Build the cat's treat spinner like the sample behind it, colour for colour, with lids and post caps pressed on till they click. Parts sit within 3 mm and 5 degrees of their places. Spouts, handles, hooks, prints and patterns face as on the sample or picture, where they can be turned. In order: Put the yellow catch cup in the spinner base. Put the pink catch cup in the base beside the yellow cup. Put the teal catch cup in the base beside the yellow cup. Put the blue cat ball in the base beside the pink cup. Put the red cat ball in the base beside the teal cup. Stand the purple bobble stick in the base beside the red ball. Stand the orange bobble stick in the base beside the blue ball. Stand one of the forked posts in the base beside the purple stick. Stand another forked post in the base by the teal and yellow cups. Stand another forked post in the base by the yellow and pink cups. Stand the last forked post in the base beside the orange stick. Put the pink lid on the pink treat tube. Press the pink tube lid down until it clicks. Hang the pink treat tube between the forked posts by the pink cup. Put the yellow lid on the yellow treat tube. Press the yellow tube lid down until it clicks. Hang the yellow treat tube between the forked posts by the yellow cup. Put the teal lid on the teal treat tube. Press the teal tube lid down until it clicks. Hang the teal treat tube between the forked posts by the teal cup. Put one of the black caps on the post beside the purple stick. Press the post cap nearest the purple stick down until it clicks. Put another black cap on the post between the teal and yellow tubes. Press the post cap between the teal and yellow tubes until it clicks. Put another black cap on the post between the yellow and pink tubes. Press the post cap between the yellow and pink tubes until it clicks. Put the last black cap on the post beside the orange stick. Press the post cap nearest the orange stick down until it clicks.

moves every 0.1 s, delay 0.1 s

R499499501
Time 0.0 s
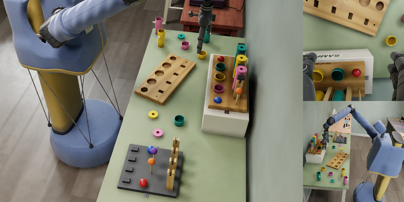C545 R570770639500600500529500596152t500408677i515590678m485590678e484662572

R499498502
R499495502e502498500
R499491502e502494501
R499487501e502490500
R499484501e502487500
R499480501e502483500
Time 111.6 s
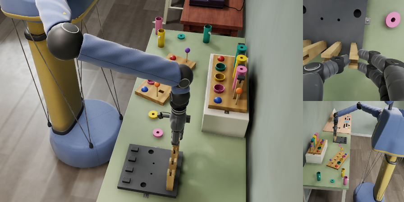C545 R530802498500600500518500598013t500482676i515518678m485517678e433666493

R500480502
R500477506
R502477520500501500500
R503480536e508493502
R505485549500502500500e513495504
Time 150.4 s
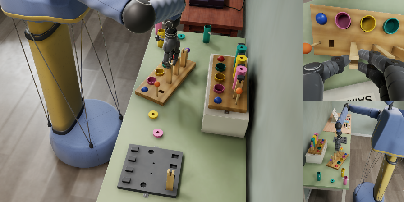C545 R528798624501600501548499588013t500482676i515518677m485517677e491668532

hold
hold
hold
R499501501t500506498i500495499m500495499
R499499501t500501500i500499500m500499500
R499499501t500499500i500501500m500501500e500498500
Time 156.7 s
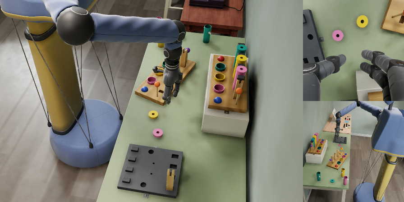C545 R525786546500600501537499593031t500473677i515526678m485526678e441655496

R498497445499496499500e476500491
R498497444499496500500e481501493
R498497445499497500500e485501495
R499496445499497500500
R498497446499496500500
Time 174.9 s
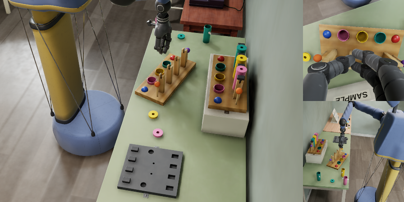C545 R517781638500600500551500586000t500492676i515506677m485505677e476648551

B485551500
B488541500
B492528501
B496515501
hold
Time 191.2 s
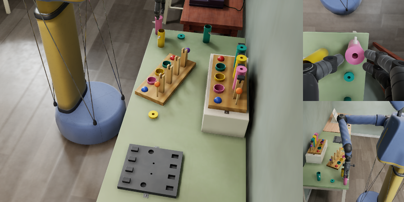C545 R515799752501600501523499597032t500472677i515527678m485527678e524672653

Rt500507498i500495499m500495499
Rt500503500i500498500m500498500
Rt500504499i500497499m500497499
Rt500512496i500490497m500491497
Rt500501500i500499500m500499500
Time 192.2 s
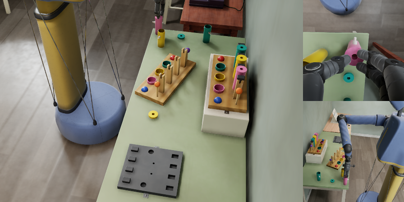C545 R515801753501600501523499597013t500481676i515517677m485517677e524673655

R499513502
R499517501
R499518501t500498501
R499518501t500502500i500499500m500499500
Rt500507498i500495499m500495499
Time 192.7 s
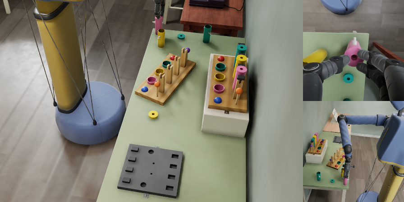C545 R515802753501600500523500597013t500481675i515517676m485517677e524674655

Rt500513496i500491498m500491498
Rt500519493i500487496m500487496
R499515501t500516495i500490497m500490497
R499510502t500503500i500502501m500502501
R498502500t500485506i500514505m500514505
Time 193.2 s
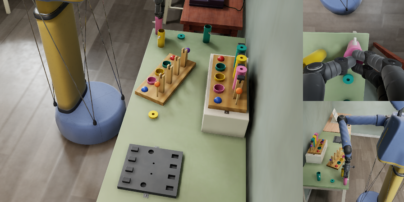C545 R515803753500600500523500597000t500494669i515506672m485506672e524674656

R498495500t500481507i500517506m500517506
R498490501t500479507i500519506m500519506
R498490501t500483505i500515504m500515504
R498492501t500495502i500505501m500505501
Rt500501500i500499500m500499500
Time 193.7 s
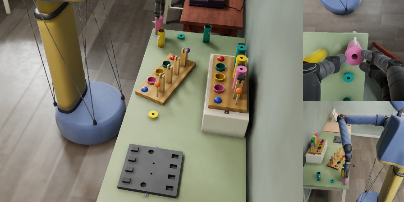C545 R515800753501600501523499597031t500472677i515526678m485526679e524673654

R499498501t500504499
hold
hold
Rt500492500i500508500m500508500
Rt500484500i500516500m500516500
hold
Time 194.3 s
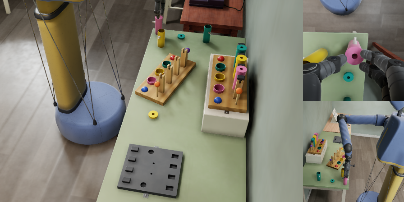C545 R515799753501600501523499597028t500474676i515525678m485525678e524672654

hold
hold
hold
R500502501
R500506501
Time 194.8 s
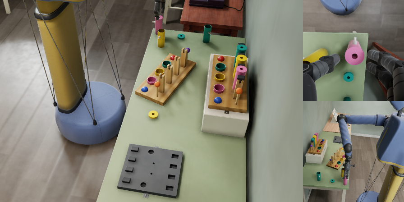C545 R515799753501600501523499597058t500459676i515540678m485540678e524672654

R500509502
R500511502
R500511501e500505501
R499509501e500504502
R499505501e499505499
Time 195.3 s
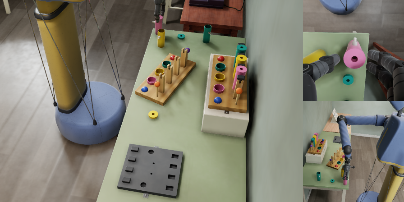C545 R515805753501600501523499597058t500459676i515540678m485540678e524675655

Re499504498
hold
hold
hold
hold
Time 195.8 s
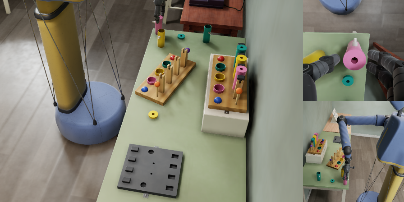C545 R515806753501600501523499597058t500459676i515540678m485540678e524676655

Rt500504500i500495500m500495500
Rt500512500i500488500m500487500
Ri500488500
Rt500507500i500494500m500494500
Rt500507498i500494498m500495498
Rt500517494i500487496m500487496
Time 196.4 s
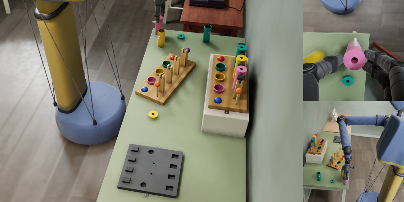C545 R515806753501600501523499597040t500468677i515531679m485530679e524676655

Rt500527490i500479493m500479493
Rt500527489i500479493
Rt500527490i500477493m500478493
hold
hold
R499493501
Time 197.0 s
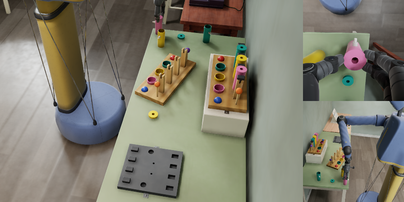C545 R515806753501600501523499597037t500470676i515530678m485529678e524676655

R499487501
R499481501
R499476500
R500465496
R500457490e499468485
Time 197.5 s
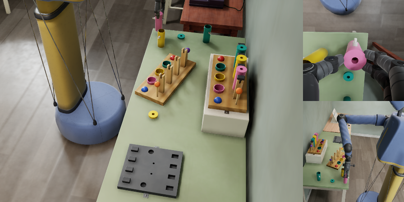C545 R515797752501600501523499597037t500470676i515530678m485529678e524672654

R500454480500496500500
R500455470500492500500
R501459461500488500500
R502466455500486500500e484469452
R502473451500486500500e480473446
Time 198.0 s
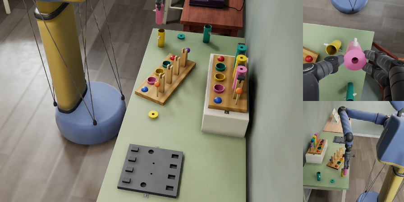C545 R516774735502600502508498600037t500470676i515530678m485529678e519651634

R502477449500486500500e477478446
R502481447500486500500e473482443
R503482447500486500500e470483444
R503484447499486500500e469486447
R502483447499485499500e466486448
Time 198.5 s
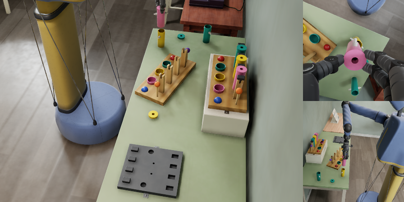C545 R517764707502600503482497598037t500470676i515530678m485529678e505641605

R502482447500486499500e462487449
R501484447500486500500e459489449
R503483447500486500500e457489451
R503483447500486499500e456490456
R503482446499486499500e454491456
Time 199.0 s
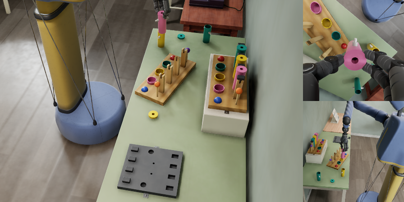C545 R519755679503600505457497590037t500470676i515530678m485529678e484634580

R501483446499485500500e454494460
R502483447500485500500e452493462
R502483447500486499500e452494466
R503482447500486499500e453496469
R502484447499486499500e456498473
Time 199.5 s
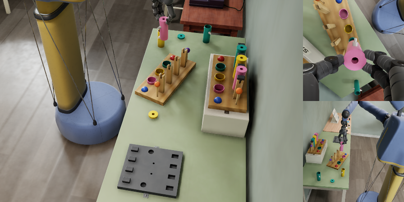C545 R520747650502600507435496576037t500470676i515530678m485529678e459630561

R503488445499486499500e457501475
R503496447499486499500e461505478
R503510450500486499500e468512482
R502524455500486500500e476517485
R501538464499488500500e486524488
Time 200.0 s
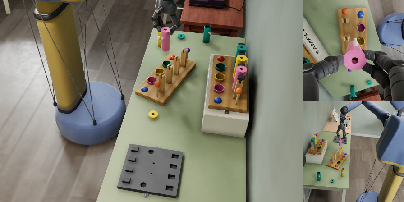C545 R521750622501600508418497557037t500470676i515530678m485529678e441633550

R501546474499491499500e494527492
R500552483e500528495
R500552490e503527497
R500547495e504525498
R499540498e507522501
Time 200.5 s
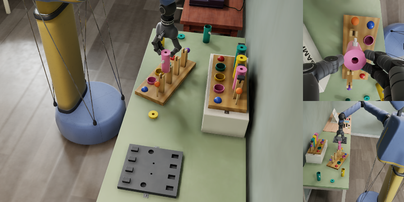C545 R522773613501600508413497550037t500470676i515530678m485529678e441644548

R499528500
R499518502
R499508502
hold
hold
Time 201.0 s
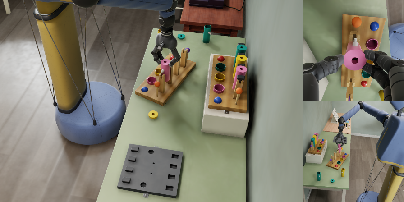C545 R522785612501600507414497550037t500470676i515530678m485529678e443651549

hold
hold
hold
R500497502
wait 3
R501501504
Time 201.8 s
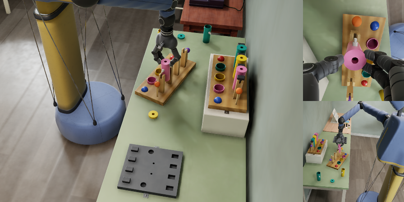C545 R522785613502600507414498550037t500470676i515530678m485529678e443651549

R501504507
R501506506
R500507503
R499506501
R499505501
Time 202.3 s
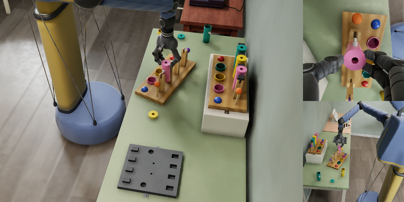C545 R523788614501600507414498550037t500470676i515530678m485529678e445653549

R499502501
R499500501
R498499500
R498499500
R498499500
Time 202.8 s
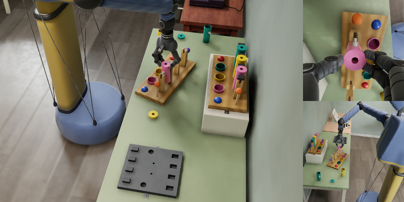C545 R522790614502600507414498550037t500470676i515530678m485529678e445654549

hold
R499500501
R500502502
R499502502
R499502502
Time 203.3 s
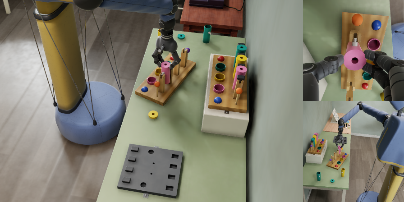C545 R522791613502600507414498550037t500470676i515530678m485529678e445654549

hold
hold
hold
R500500503498500502500
R501501504497500503500
R501503505496499504500i500477492
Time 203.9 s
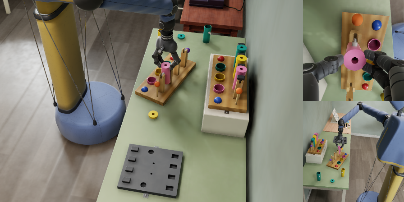C545 R522791614501600506414498550037t500470676i515530678m485529678e446654550

R500503504496499503500
R500503503497500502500e513499507
R499503502
R499502502499500501500
R499501501
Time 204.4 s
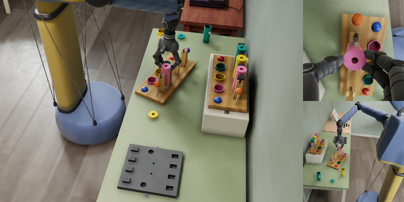C545 R523794615497600501414497550037t500470676i515530678m485529678e454654554

R499500501
hold
hold
Rt500514496i500488497m500489497
Rt500501500i500499500m500499500
Rt500499500i500501500m500501500
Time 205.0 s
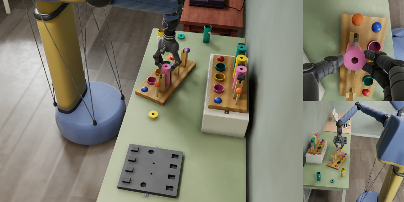C545 R523794615496600501414496550038t500469676i515530678m485529678e454654554

R499499502t500498500i500503500m500503500
Rt500497500i500504500m500504500
Rt500497500i500504500m500504500
hold
Rm500503500
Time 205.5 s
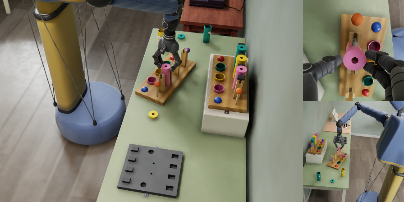C545 R523794615496600501414496550046t500465676i515534678m485533678e455654554

Rt500499500
hold
Rt500499500
hold
hold
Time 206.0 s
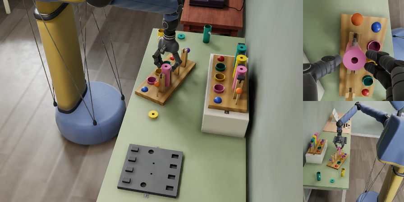C545 R523794615496600501414496550049t500464676i515535678m485536678e455654554

hold
R499492501t500496501i500504500m500504500
R498486500
R497479495t500496500
R494478487
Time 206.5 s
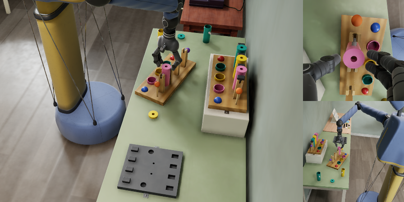C545 R522791614496600501414496550055t500460677i515538678m485539678e454653554

R490487472500499500500e474493487
R485501459499498499500e467500484
R483511453e466506484
R483515453500498499500e462517483
R484517454500498499500e463524485
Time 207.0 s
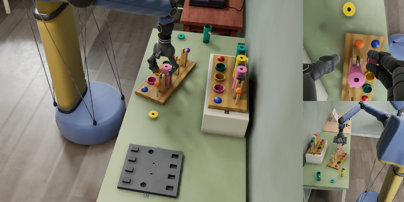C545 R516790596497600500412497548058t500459676i515539678m485539678e440651547

R484520455499498499500
R485523457
R486526460499498498500
R487533466
R489537471
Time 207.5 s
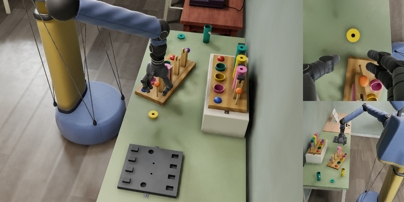C545 R508805571499600500411499545058t500459676i515539678m485539678e422662541

R493536481500499499500
R495533489e497525500
R498524496
R498515499
R499506501
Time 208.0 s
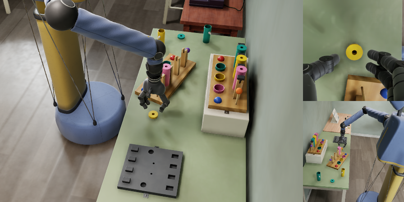C545 R506820565499600501410499544058t500459676i515539678m485539678e421670540

R499501502
hold
hold
R499505501
R499512502
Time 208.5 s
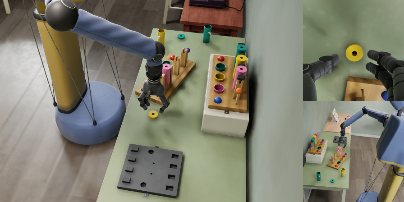C545 R506821565500600501410500544058t500459676i515539678m485539678e421671541

R499519503
R500521502
R500518501
R499512502
hold
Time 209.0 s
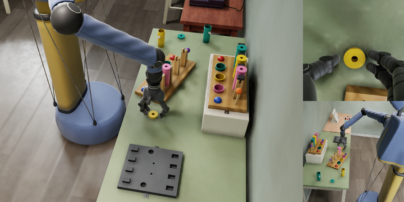C545 R506831565500600501410499544058t500459676i515539678m485539678e425676542

R499500501
hold
hold
Rt500504500i500495500m500496500
Rt500512500i500488500m500488500
hold
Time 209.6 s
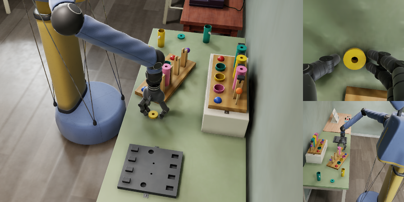C545 R506832565500600500410500544054t500460676i515537678m485538678e425677542

R498498501t500503499i500497499m500497499
Rt500507498i500494498m500495498
Rt500512496i500490497m500492497
Rt500513497m500491498
Rt500512497i500489497m500491498
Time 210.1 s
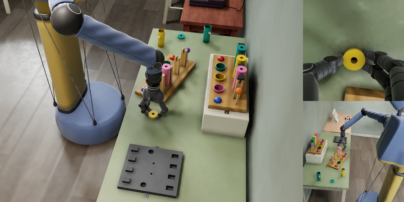C545 R505832565500600500410500544038t500469676i515530678m485529677e425677542

Rt500512497i500488497
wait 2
R500491501
R500482501e499493499
R500469502e494486497
R500458504e490483496
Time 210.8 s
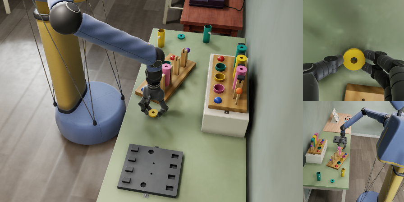C545 R506828565500600500410500544038t500469676i515530678m485528677e424675542

R499449506e486480495
R499444510e487479496
R500443516e491480497
R502443521e495480500
R502450530
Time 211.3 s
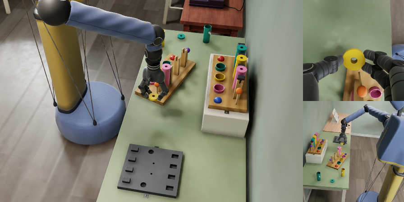C545 R506801570501600500410501544038t500469676i515530678m485528677e416664539

R503455538
R504465547
R505476554e527489507
R505487559500500501500
R505494560
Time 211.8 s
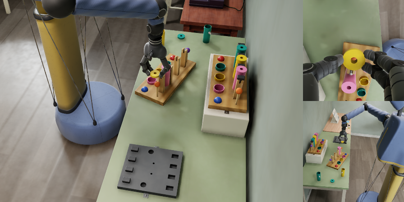C545 R508783592500600500410500544038t500469676i515530678m485528677e421657540

R503500560
R503501560e540503515
R504501560500500500500e544500518
R504500559
R504500560
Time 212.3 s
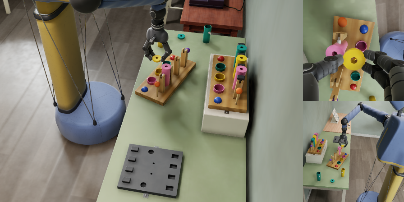C545 R511783623500600499410500544038t500469676i515530678m485528677e443657548

R504502559e544506524
R504501559e546505529
R504501560e545505530
R503501560e545508534
R505499560e545506537
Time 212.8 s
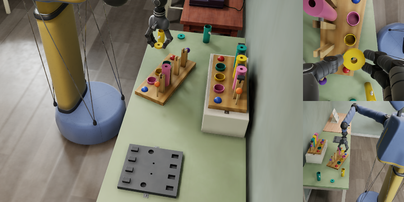C545 R514784656500600499410500544038t500469676i515530678m485528677e474659567

R504502560e544508540
R504502559e541509541
R504502559500500500500e541510543
R504500559e538508544
R504501559e536505546
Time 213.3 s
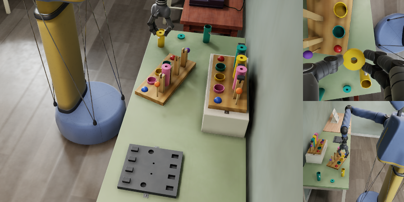C545 R516786683500600499410500544038t500469676i515530678m485528677e493661585

R503503557e535490551
R504506557e534490556
R504510556e528504550
R503516550e522516543
R502519539
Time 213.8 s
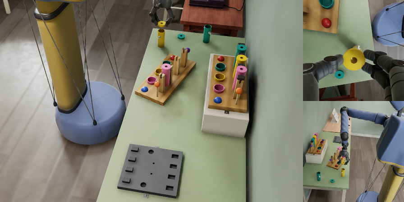C545 R519790713500600499410500544038t500469676i515530678m485528677e512660614

R501518524
R500516512
R500508504
R499503502
hold
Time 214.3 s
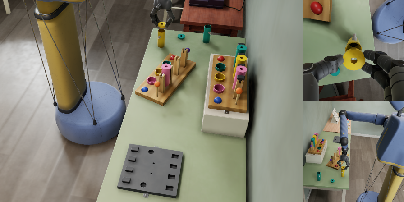C545 R520798721500600499410500544038t500469676i515530678m485528677e517668625

hold
R499503498
R498508494
R497511494
R497512496
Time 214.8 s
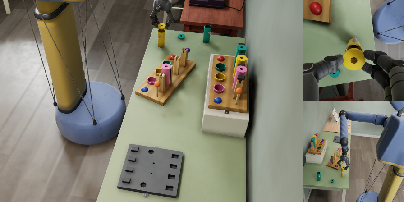C545 R519800720500600499410500544038t500469676i515530678m485528677e516669624

R498511499
R499509500
R500504501
hold
hold
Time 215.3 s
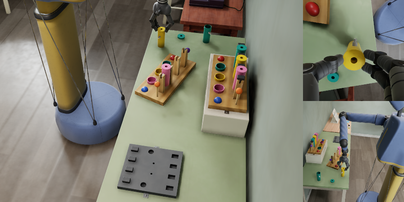C545 R519805719500600499410500544038t500469676i515530678m485528677e516673623

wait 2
Rt500509498i500492499m500493499
Rt500503499i500497499m500498499
Rt500499500i500501500m500501500
Rt500498500i500502500m500502500
Rt500497500i500503500m500503500
Rm500503500
